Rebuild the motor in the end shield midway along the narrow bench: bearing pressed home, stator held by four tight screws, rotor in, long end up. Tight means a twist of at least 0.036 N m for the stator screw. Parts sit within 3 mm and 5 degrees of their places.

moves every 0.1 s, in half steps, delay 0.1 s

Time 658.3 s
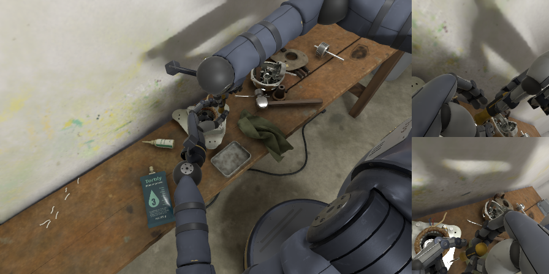C558 R505653374499600500531500595013t513532624i524560625m506561625r490543556l478541551e563596394 L504663373576507564564500423029t515475624i524431625m506431625r490460566l479461560e496657246

R503500501500502500500
R500500500
hold
R500500500500508500500e492492492
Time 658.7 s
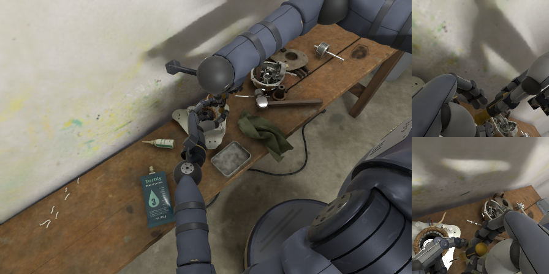C558 R505653374500600500531500595013t513532624i524560625m506561625r490543556l478541551e563597394 L504663373576507564564500423029t515475624i524431625m506431625r490460566l479461560e496657246

R500502500500534500500e485480480
R500500500500552500500e479476472 Le504500500
R500500500500536500500
R500500500
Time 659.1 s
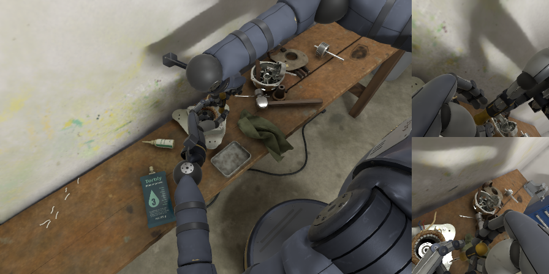C558 R505653374500600501554500584013t513532624i524560625m506561625r490543556l478541551e560593390 L504663373576507564564500423029t515475624i524431625m506431625r490460566l479461560e496657246

hold
hold
R500500500500482500500 L486498487t500503500i500498500m500498500
R500500500500464500500 L466496471e497494477
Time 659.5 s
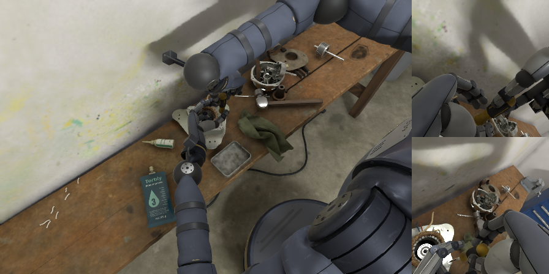C558 R505653374500600500550500586012t518533624i524559625m506561625r490543556l478541551e560593390 L503663373576507564564500423030t515476624i524431625m506431625r490460566l479461560e496656245

R500500500500472500500e509486511 L451496458502500504500e496488469
L447494453501502508500e497484468
Rt499509498i499496499m501496499 L453494457502506519500e494482476
R500498500t498507498i499497499m501497499 L467498464502510530500
